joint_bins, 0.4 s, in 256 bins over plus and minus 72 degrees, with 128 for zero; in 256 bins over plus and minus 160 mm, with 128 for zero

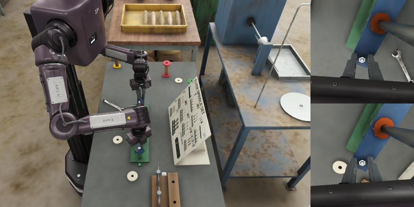R joints 33 47 -57 95 -78 -35 162, 398 -231 106, -1 0 -100, 63 78 0, 21. L joints -19 -3 -6 110 -71 -95 -158, 296 110 107, 0 0 -100, -81 -59 0, 21. Torso joints 871. Base. Camera 643 -887 1124, -18 68 -72, 96 27 2

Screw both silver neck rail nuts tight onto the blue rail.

134 131 119 129 135 132 53 49 122 134 122 133 160 131 185 49 128 128 128 128
